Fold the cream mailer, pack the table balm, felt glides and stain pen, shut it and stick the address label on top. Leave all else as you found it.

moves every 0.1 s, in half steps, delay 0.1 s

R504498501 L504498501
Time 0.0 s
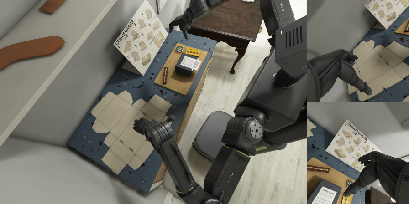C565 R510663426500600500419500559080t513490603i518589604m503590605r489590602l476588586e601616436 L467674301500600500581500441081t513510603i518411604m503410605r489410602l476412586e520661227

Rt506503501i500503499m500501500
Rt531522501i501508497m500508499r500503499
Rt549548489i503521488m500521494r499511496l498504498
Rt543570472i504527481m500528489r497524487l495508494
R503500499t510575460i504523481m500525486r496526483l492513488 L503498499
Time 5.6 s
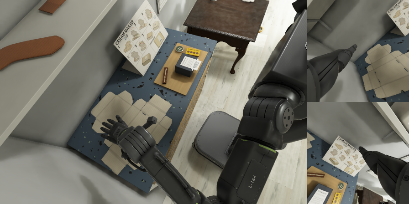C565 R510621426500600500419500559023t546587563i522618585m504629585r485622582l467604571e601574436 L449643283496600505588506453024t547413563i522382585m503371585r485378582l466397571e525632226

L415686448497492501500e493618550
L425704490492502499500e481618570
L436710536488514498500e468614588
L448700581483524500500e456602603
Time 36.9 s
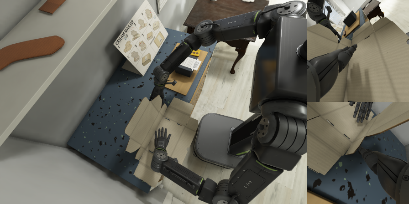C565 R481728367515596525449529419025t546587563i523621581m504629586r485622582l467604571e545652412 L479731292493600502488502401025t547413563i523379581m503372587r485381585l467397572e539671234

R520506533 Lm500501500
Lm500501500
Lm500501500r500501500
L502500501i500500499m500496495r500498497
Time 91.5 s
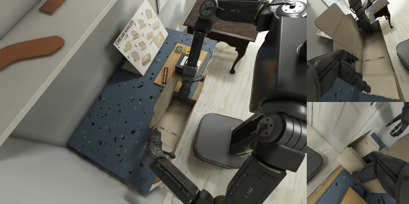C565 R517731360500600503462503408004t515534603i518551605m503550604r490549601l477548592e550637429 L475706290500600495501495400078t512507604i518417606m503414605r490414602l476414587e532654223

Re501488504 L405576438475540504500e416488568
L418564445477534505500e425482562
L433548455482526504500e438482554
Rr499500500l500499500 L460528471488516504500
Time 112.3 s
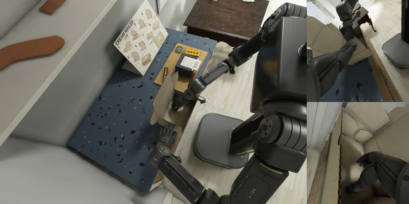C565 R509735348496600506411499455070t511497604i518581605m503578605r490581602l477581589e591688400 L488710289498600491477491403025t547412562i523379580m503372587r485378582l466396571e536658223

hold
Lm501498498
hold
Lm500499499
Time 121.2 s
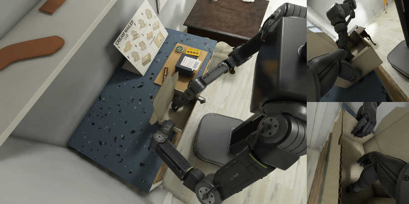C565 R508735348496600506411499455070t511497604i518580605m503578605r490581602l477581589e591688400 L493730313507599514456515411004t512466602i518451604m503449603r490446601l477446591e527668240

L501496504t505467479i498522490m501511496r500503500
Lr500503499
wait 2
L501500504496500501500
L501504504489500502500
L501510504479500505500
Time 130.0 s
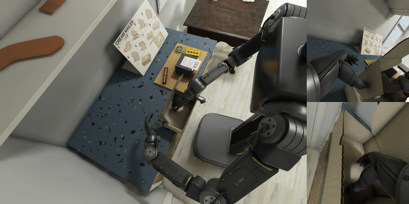C565 R509735348496600506411499455069t511497604i518580605m503578605r490581602l477581589e591689400 L477701320556541572579500438064t511497605i517420605m503420605r490420602l477419589e530666235

L521492543t502484499i500509500m500506500r500505500l500505502
L512494538t502484498i500510500m500507500l500503501
L509494533t501490498i500508499m500508500r500505500l500505501
L504496529t500513500i500499499m500503500r500504500l499501500
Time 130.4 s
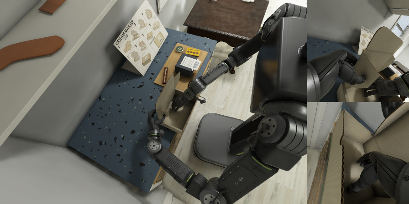C565 R509735348496600506411499455069t511497604i518580605m503578605r490581602l477581589e591689400 L480699327557541572579500438035t513478603i517433606m503428605r490426602l478426592e530667236

L504496525t500515501i500499499m500503500r500506500l499503500
L503496522t500516501m500502500r500504500l499500499
L503498520t501504500i500503500m500503500r500502500l499498499
L501498520t501496500i500501500m501500500r500506500l499502499
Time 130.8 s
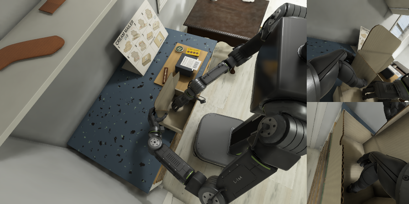C565 R509735348496600506411499455069t511497604i518580605m503578605r490581602l477581589e591689400 L480699330557541572579500438050t511494604i517432605m503431605r490431602l478431593e529668237

L502500518t502488500i500503500m500501500l499504498
L501500515
L500500513t502491500i500503500r500502500l500502498
L499500510t501493499i500504500m500503500r500503500l500502499
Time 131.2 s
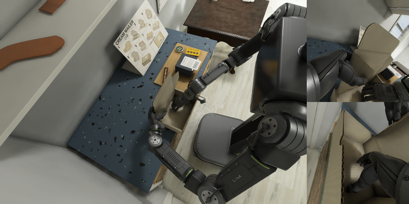C565 R509735348496600506411499455069t511497604i518580605m503578605r490581602l477581589e591689400 L481699332557541572579500438040t512486604i517435605m503432605r490436602l477436592e529668239

L499500508t501494499i500504500m500503500r500503500
L499500508t501494499i500504500m500504500r500504500l500503500
L497500508t501494500i500503500r500503500l500503500
Li500503500m500503500r500503500l500503500
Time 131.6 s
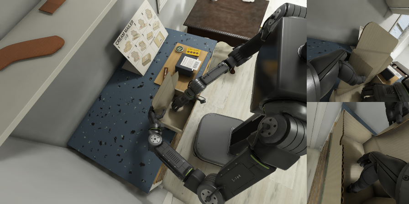C565 R509735348496600506411499455069t511497604i518580605m503578605r490581602l477581589e591689400 L480699333556541572579500438031t512482604i517439605m503436605r490440602l477438592e528668239

Lt501492499i500504499m500503499r500503500l500503500
Lt501491498i500505499m500504499r500503500l500503500
Lt501490497i500506499m500504499r500503500l500503500
Lt501490498i500507499
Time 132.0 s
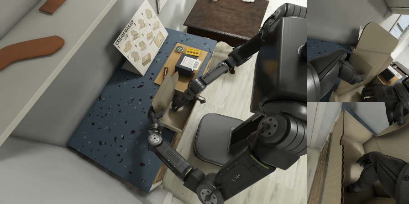C565 R509735348496600506411499455069t511497604i518580605m503578605r490581602l477581589e591689400 L480699333556541572579500438024t513477604i517441605m503440604r490444602l477442592e528669240

L501500504t500491498i500507499m500503500
Lt500491498i500507499r500502500l500502500
L499500504t500491498i500508499m500503500r500502500l500503500
Lt501490497i500508498m500504499r500503500
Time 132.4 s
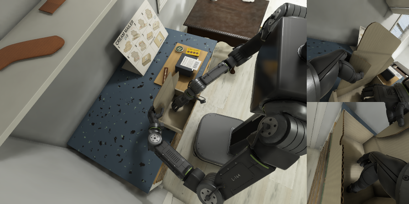C565 R509735348496600506411499455069t511497604i518580605m503579605r490581602l477581589e591689400 L480699334556541572579500438014t513471603i517446604m503443604r490446602l477444592e528669240

Lt501490497i500509498m500504500r500503500l500503500
L499500502t501490496i500509497m500504499r500503500l500503500
Lt501490496i500509497m500504499r500503500
Lt500495499i500506498m500502500l500502500
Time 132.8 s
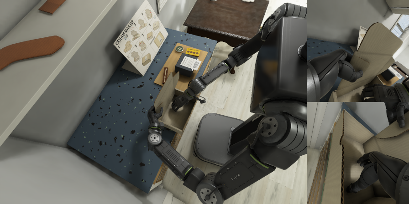C565 R509735348496600506411499455069t511497604i518580605m503579605r490581602l477581589e591689400 L480699334556541572579500438006t513467602i517449604m503448604r490449602l477448592e528669240

Lt499501501i500504499m500499501
Lt499500500
Lt500499500
Lt500496499m500501500r500502500l499502500
hold
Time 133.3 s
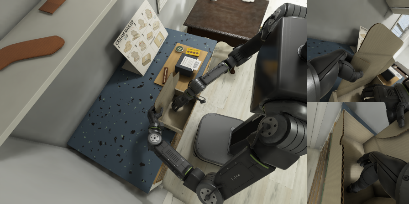C565 R509735348496600506411499455069t511497604i518580605m503579605r490581602l477581589e591689400 L480699334556541572579500438007t513469603i518450604m503448604r490452602l477450592e528669240

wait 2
Lt500494498i500505499
Lt500492498i500506499m500501500r500503499
L499500502t500492497i499506498
Lt500494498i499505498r500502499
L497500501t500498499i500501499r501500500
L496500499t500501500i501500500m500499500r500499500
L494500492i501499500m500498500r500498500l500499500
L490500481m500499500r500499500
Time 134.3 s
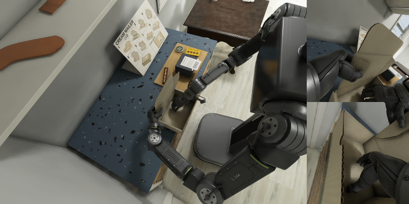C565 R509735348496600506411499455069t511497605i518580605m503579605r490581602l477581589e591689400 L480699334556541572579500438007t513470603i518450605m503450604r490452603l477451592e528669240

L481500459m500498500r500499500
L469500438t500501500i500499500m500497500r500498500l500497500
L458496415t500509500i499491500m500491501r500491500l500492500e495478477
L451492400499502504500t500505500i499496500m500497501r500493500
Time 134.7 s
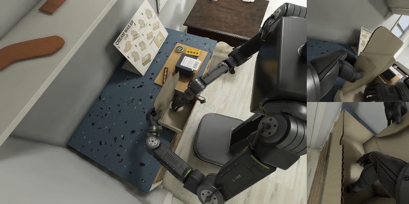C565 R509735348496600506411499455069t511497605i518580605m503579605r490581602l477581589e591689400 L477699327556541572579500438013t513473604i518447605m503447604r490450603l477449592e528667238

L464478398494506511500t500509500i499492500m500493500r500491500l500490500
L486462404487512519500t500504500i500498500m500497500r500495500l500494500
L510446412480516527500t500508500i500493500m500492500r500492500l500491500
L529434419476520532500t500503501i500498501m500497501r500497500l500497500
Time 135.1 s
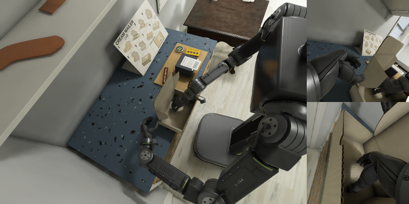C565 R509735348496600506411499455069t511497604i518580605m503578605r490581602l477581589e591688400 L472695312556547568577502436029t513481604i517440605m503439605r490440603l477438592e528661231

L538428429475522535500t500508501i500493501m500492501r500493500l500493500
L542428441476522536500t500503500i500498500m500497500r500498500l500498500
L543428458478522539500t500507500i500493500m500493500r500493500l500493500
L541432474481520540500t500510500i500491500m500491500r500490499l501493500
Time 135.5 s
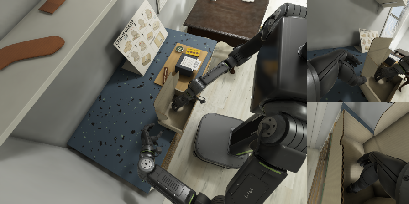C565 R509735348496600506411499455069t511497604i518580605m503578605r490581602l477581589e591688400 L476687301553563557570506429041t512487605i517434606m503433606r490434603l477432592e531651222

L538434495486520544500i500491500m500492500
L536438511490518545500e515432465
L536440524492518546500r500498500l500498499
L534440529494516547500
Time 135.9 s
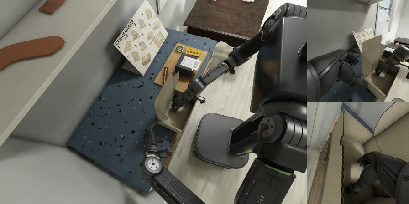C565 R509735348496600506411499455069t511497604i518580605m503579605r490581602l477581589e591688400 L482677297541579546560514421059t512496605i518425606m503425605r490424602l478425592e534640214

L535440532494516547500
L533442531494514547500
L530450528495514538500l499497499
L524462523497510531500
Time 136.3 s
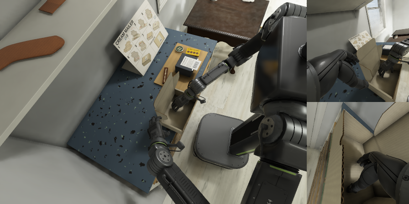C565 R509735348496600506411499455069t511497604i518580605m503579605r490581602l477581589e591688400 L487667302521590539546526415060t512497605i518425606m503424605r490424602l478426592e536629210

L515476516498508518500
hold
hold
hold
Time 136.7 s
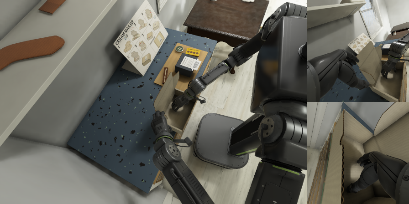C565 R509735348496600506411499455069t511497605i518580605m503579605r490581602l477581589e591688400 L489663304513592537540530413060t512497604i518425606m503424605r490424602l478425592e536626209

hold
hold
Lt514492501i501493499m500497500
Lt536474496i502481495m500488500r499492500l498496499
Lt547452482i504464484m500467495r498476495l496491496
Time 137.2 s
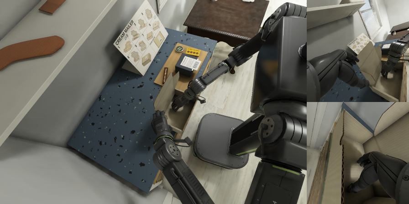C565 R509735348496600506411499455069t511497605i518580605m503579605r490581602l477581589e591688400 L489663304513592537540530413058t527490605i518417605m503420606r489422602l477424591e536626209

Lt533438467i504466480m500459488r497468490l492481489
Lt499437461m500466485r497466482l491478485
Lt487460473i501491492r498481488l493480484
Lt485480487i501494494m500491492r499491492l496487487
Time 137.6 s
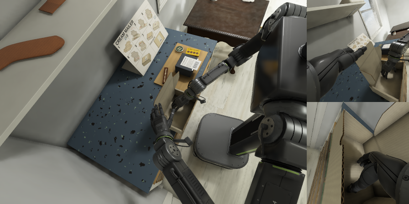C565 R509735348496600506411499455069t511497605i518580605m503579605r490581602l477581589e591688400 L489663304513592537540530413026t555419566i522383585m503378592r486384587l468402578e536626209

Lt493494497m501494493r499495495l498495494
L500502506501500503500t496498499l499498497
L500508523504500508500t497499500i500499499
L501518549507500515500m500499499r500499499
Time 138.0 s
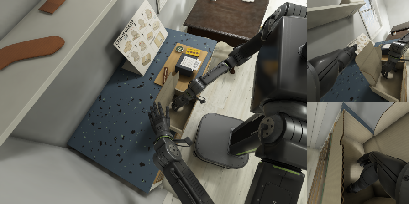C565 R509735348496600506411499455069t511497605i518580605m503579605r490581602l477581589e591688400 L489663305512592538539530413025t547413563i523380581m504372586r485379582l467398574e536627209

L504530584511500523500m500500501
L507542615516502533500m500500501
L509548635518502538500
L509550639522502540500
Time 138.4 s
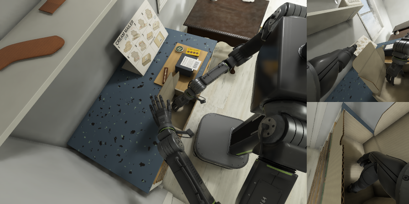C565 R509735348496600506411499455069t511497605i518580605m503579605r490581602l477581589e591688400 L489668316502590543535539415025t546413563i523379581m504372586r485379582l467398574e533637213

L509548622519502535500m500500499
L508550596515502529500
L508548560
L508546531m500499500
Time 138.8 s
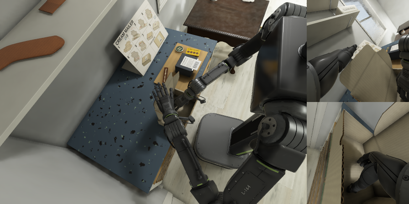C565 R509735348496600506411499455069t511497605i518580605m503579605r490581602l477581589e591688400 L490676336486585552525553419025t546413563i523379581m504372585r485379582l467398573e531659227

L514538509m500500501
L518530496m500500501
L525520490
L529512485
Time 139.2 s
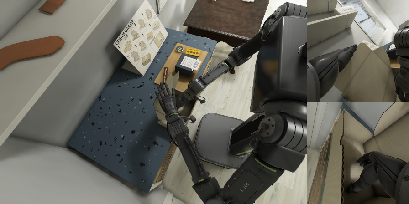C565 R509735348496600506411499455069t511497605i518580605m503579605r490581602l477581589e591688400 L492681336484584552524554420025t546413563i523379581m504371586r485379582l467398573e534661227

L531508484
L533508484
L533508484
L535510485
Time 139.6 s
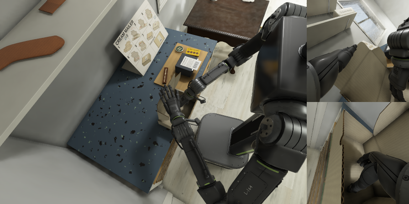C565 R509735348496600506411499455069t511497605i518580605m503579605r490581602l477581589e591688400 L497682333484584552524555420025t546413563i523379581m504371586r485379582l467396571e537660224

L536516483l500502502
L536526483l500501499
L534538482m500502502l500503502
L531550484l499501500
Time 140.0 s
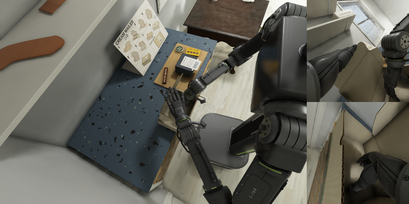C565 R509735348496600506411499455069t511498605i518580605m503579605r490581602l477581589e591688400 L503684330483583553523556420026t546413563i523379581m504370585r485379582l467395570e542658220

L526564486m499502501l499503502
L520574490m498501500l499504503
L508576488493500491500l498505503
L499562485491500490500l498504502
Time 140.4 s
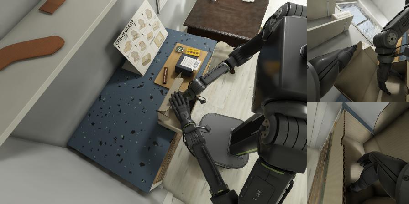C565 R509735348496600506411499455069t510498605i518581605m502579605r490581602l477581589e591688400 L507693328482583553523556420025t546413563i523379581m503372585r485378582l467395570e545658218

L492548476484500490500m500501501l498502500
L487540472478498490500m500503503l499501500
L477542481474498489500i498500500m500503504l499501501
L471542492472498488500m500504505
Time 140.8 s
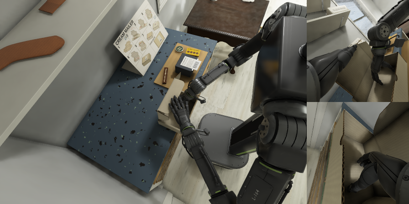C565 R509735348496600506411499455069t511498605i518581605m503579605r490581602l477581589e591688400 L506698325485587547524549416026t546413563i524380582m504370583r486376579l466396569e544656218

L489532490470502489500m499504505r498502503
L512516479464504487500m499502503l500501502
L542498466458506487500m498502503
L561486460452508485500r497505506l500501502
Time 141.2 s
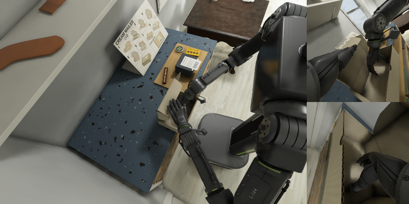C565 R509735348496600506411499455069t511498605i518580605m503579605r490581602l477581589e591688400 L506702322490594534525535410026t546413563i522379581m504371585r486375577l465397570e542657219

L556486469448508486500r498506507l501502503
L541492481448508486500r499506506
L524498494453508488500m501499499r500505505l501500501
L513500500461506490500
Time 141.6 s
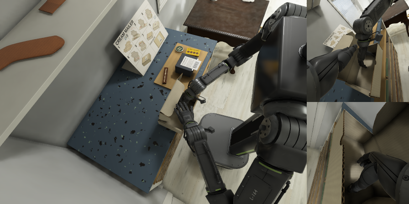C565 R509735348496600506411499455069t511498605i518580605m503579605r490581602l477581589e591688400 L514701316498600506522507403025t546413563i522379581m503372587r484380584l466398573e539656220

L507500505475504493500r501500500l500499499
Lr501497498l500499499
Lr501497497
hold
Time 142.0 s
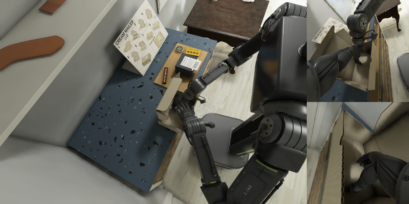C565 R509735348496600506411499455069t511498605i518580605m503579605r490581602l477581589e591688400 L515701316501600496521496402025t546413563i522379581m504371586r485379583l467397572e536659223

L500500500498500499500r500499498
Lr500498497
Lr500498497
Lr500499499
Lt509506503i500504505m500502502
Lt519527516i498514513m500508507r501504504l501501502
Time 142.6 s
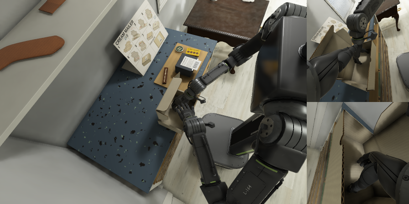C565 R509735348496600506411499455069t511498605i518580605m503579605r490581602l477581589e591688400 L515701316501600495520495402025t547413563i522379581m504371586r485380584l467397571e536659224

Lt513552532i497522518m500521515r502512510l503504505
Lt485572538i496527518m500531516r504523515l506509510
Lt450573527m500528511r503524513l507510510
Lt455547513i499510505m500518505l507511509
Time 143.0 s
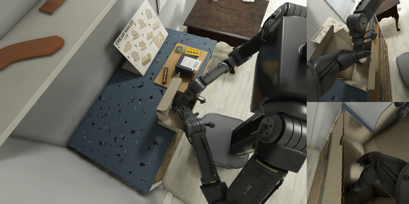C565 R509735348496600506411499455069t511498605i518580605m503579605r490581602l477581589e591688400 L515701316501600495520495402058t555471599i519404601m504397603r488397597l471402578e536659224

Lt470527500i500504502m500508501r501509504
Lt488511497l502504503
R504516506 Lt495504499i500502501m500504500r500504501l501503502
R504496506501502498500t502501500i499500500m501502500 Lr500503500
